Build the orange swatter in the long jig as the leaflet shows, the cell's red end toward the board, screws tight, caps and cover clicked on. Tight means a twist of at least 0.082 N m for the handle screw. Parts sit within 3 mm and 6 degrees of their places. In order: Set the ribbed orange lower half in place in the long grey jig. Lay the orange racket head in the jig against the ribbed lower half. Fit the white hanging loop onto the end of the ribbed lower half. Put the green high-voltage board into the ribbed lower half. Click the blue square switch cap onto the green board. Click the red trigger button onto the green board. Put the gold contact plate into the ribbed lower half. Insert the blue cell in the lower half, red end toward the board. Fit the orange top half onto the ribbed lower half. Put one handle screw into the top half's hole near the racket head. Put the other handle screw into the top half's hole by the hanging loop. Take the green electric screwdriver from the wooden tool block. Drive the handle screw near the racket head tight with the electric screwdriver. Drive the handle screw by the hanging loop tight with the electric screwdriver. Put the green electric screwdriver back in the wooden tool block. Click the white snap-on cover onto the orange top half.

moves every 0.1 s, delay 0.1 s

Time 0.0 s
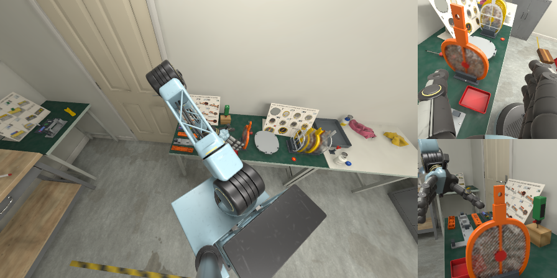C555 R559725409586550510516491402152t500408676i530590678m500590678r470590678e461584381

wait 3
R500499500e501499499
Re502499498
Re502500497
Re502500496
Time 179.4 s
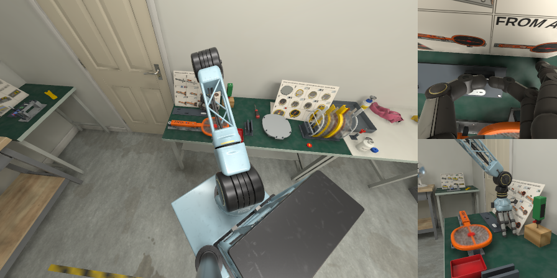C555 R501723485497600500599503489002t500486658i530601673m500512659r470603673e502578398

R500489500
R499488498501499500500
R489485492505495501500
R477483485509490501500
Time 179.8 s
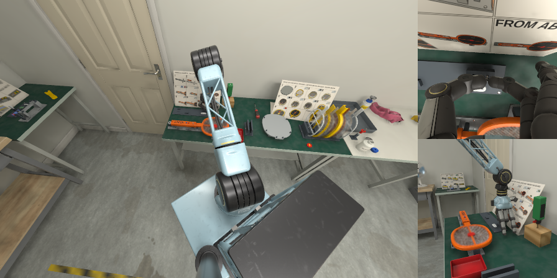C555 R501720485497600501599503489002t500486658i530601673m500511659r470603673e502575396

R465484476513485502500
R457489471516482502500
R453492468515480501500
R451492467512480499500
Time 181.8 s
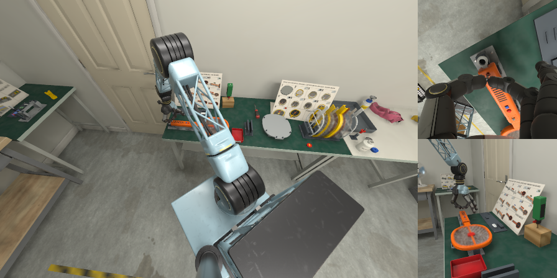C555 R432709442498600497559503580002t500486658i530601673m500511659r470603673e475558374

R500503501501500501500
R499506502501500502500
R499506502
hold
hold
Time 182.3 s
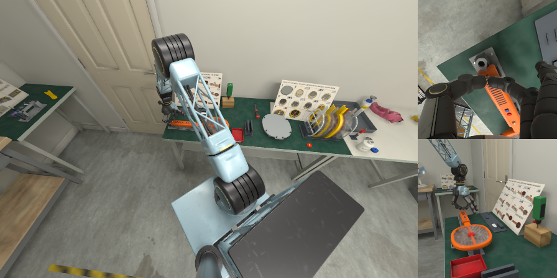C555 R431711442497600498559504580002t500486658i530601673m500511659r470603673e475558375

hold
hold
R500504500
R500508499
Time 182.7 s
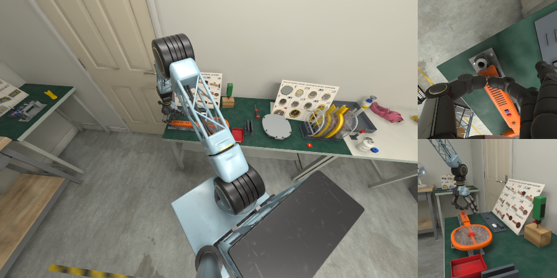C555 R431711443496600498559504580002t500486658i530601673m500511659r470603673e475559375

R500508499500501500500
R501505500
hold
hold
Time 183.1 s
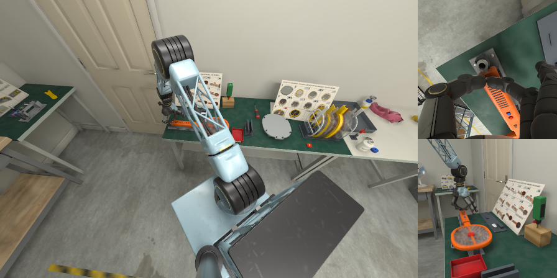C555 R431713442496600498560504580001t500486657i530601673m500509658r470603673e475560376

R502502501
R501500501
R501499501m500500501r500499500
R501498501
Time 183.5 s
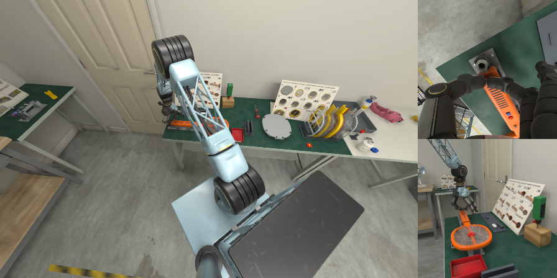C555 R431713442496600498560504580000t500485658i530601673m500509658r470603673e475560376

R501498500m500499500r500498501
R501498500t500504498
Rt500503499i500501500r500499500
R500498500i500502499r500501499
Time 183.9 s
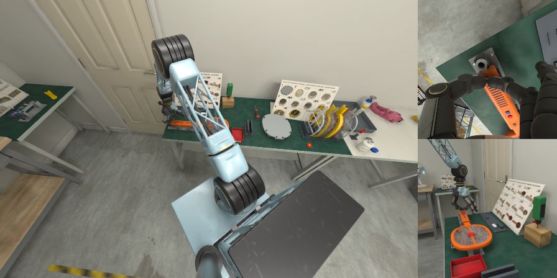C555 R431712442496600498560504580000t500486658i530601673m500510659r470601674e475559375

Rr500502499
hold
Rm500497499
Rt500503498
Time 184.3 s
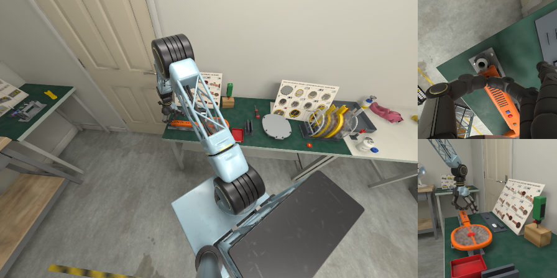C555 R431712442496600498560504580000t500487658i530602673m500510659r470602673e475559375

Ri500499500r500499500
hold
Ri500499501r500499501
R501498500499500501500
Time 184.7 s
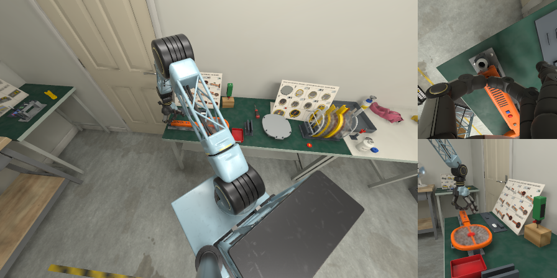C555 R431712442496600498560504580000t500487658i530601673m500510659r470601673e475559375

R501496501498500502500
R501496501496500504500
R501498501493500506500
R502500501492500507500
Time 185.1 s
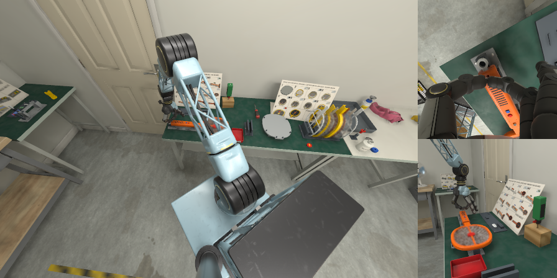C555 R431710443493600494560509580000t500487658i530601674m500510659r470601674e478559377

R502501502492500508500
R501500501492500508500
R501500501492500507500
R502500500493500506500
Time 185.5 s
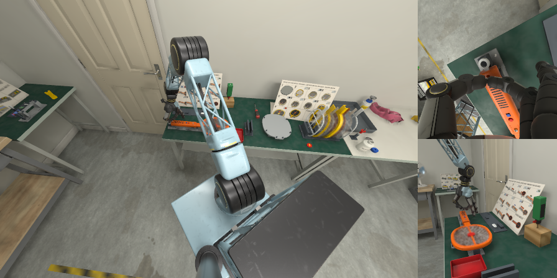C555 R432710443483597483558524578000t500487658i530601674m500510659r470601674e487562384

R501501500494500505500
R501501500495500504500
R501500501497500503500
R500499501498500502500
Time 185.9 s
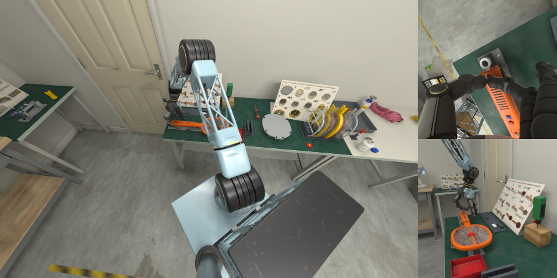C555 R432711443477594476556533576000t500487658i530601674m500510659r470601674e493566389

hold
hold
hold
hold
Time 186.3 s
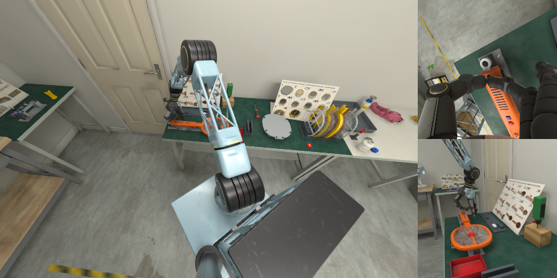C555 R432710443476594475556535575000t500487658i530601674m500510659r470601674e495566390

R500502498
R500503498
R499503498
R500503499
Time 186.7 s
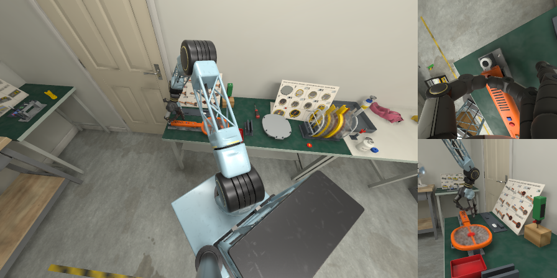C555 R432711442476594475556535575000t500487658i530601674m500510659r470601674e494567390

hold
hold
hold
hold
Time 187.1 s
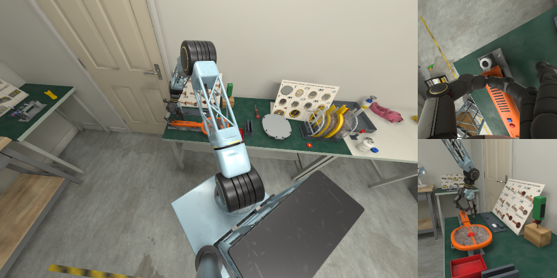C555 R432712442476594475556535575000t500487658i530601674m500510659r470601674e494567390

hold
R499500501
hold
hold
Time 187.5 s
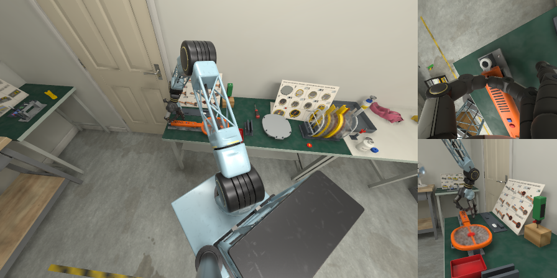C555 R431712442476594475556535575000t500487658i530601674m500510659r470601674e494567390

hold
R500499500
hold
hold
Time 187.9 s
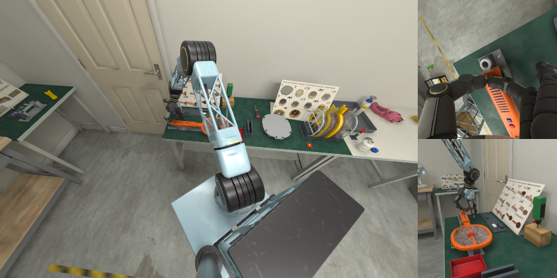C555 R431712442476594475556535575000t500487658i530601674m500510659r470601674e494567390

hold
R500501500
hold
hold
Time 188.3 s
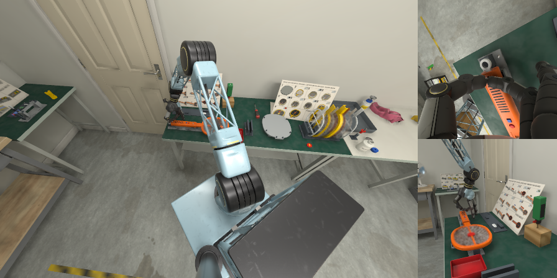C555 R431712442476594475556535575000t500487658i530601674m500510659r470601674e494567390

R501501500
hold
R500502500
R500502500
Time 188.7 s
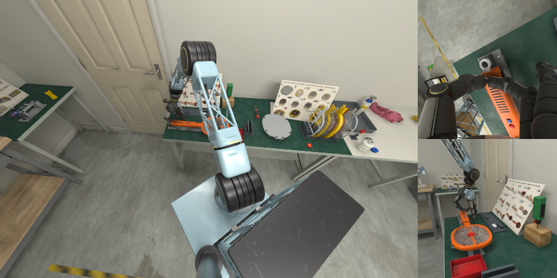C555 R431712442476594475556535575000t500487658i530601674m500510659r470601674e494567390

hold
R500502500
hold
hold
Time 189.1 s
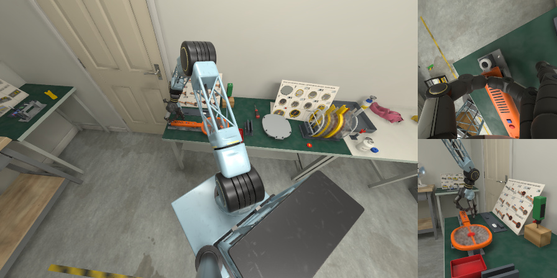C555 R431712442476594475556535575000t500486658i530601674m500509659r470601674e494568390

R501501500
R500499500
R500497500
R500497500
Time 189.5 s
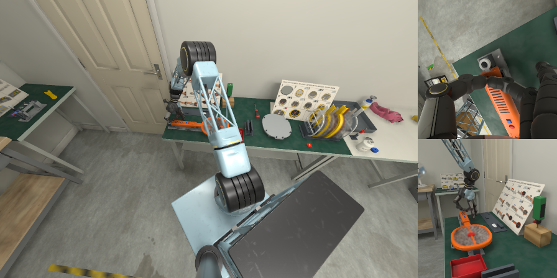C555 R431712442476594475556535575000t500487658i530601674m500510659r470601674e494568390

hold
hold
hold
hold
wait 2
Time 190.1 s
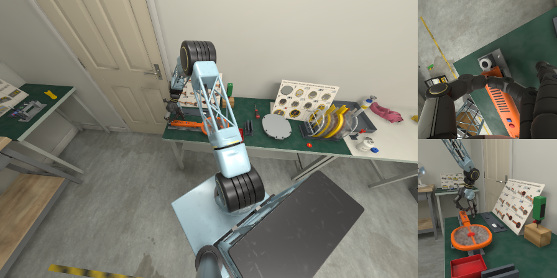C555 R432712442476594475556535575000t500487658i530601674m500510659r470601674e494567390

hold
R500500499
hold
hold
R500501500
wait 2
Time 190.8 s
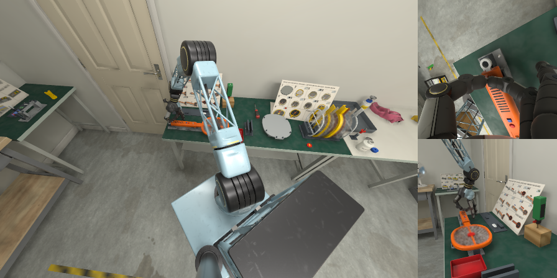C555 R431712442476594475556535575000t500487658i530601674m500510659r470601674e494567390

R500501500
hold
hold
hold
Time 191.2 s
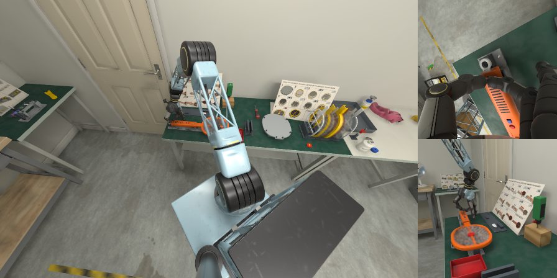C555 R431713442476594475556535575000t500487658i530601674m500510659r470601674e494568390

hold
R501500500
R501501501
hold
R500501500
R500501500
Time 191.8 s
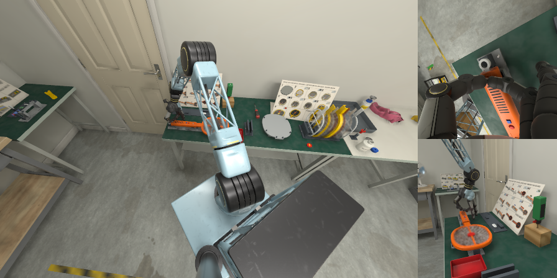C555 R432713442476594475556535575000t500487658i530601674m500510659r470601674e494568390

hold
hold
Rt500502499m500499500
Rt500501500m500500501
Rt500499500m500501500
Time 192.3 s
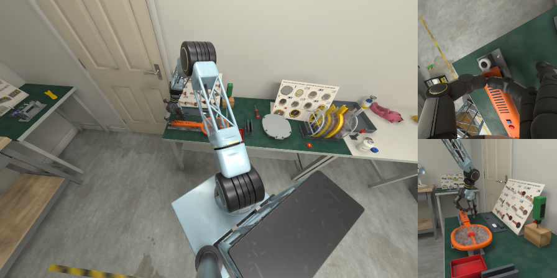C555 R432713442476594475556535575000t500486658i530601674m500510659r470601674e494568390

hold
Rt500498500m500502500
Rt500498500m500503501
Rt500495500m500507501
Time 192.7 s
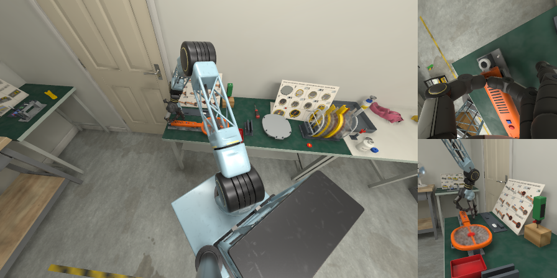C555 R432713442476594475556535575001t500485658i530601674m500510658r470601674e494568390

Rt500496500m500507501
Rm500507501
Rm500506502
hold
hold
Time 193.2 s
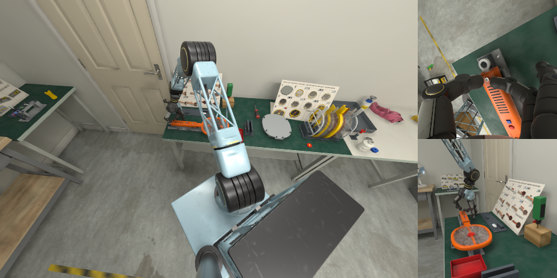C555 R432713442476594475556535575011t500481658i530601674m500515658r470601674e494568390

hold
R500500500
R500496500m500504503
R500488500
R500483499i500502499m500501502r500502499
R500482499i500512492m500498500r500512492
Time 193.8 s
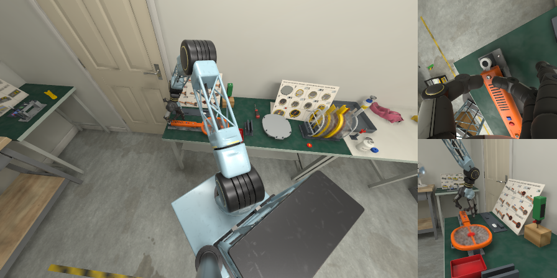C555 R432710442476594475556535575015t500481658i530601674m500519661r470601674e494566389

R500488500i500516490m500498499r500515490
R500494501i500516489r500516489
R500499500i500511491r500512491
Ri500506495r500508493
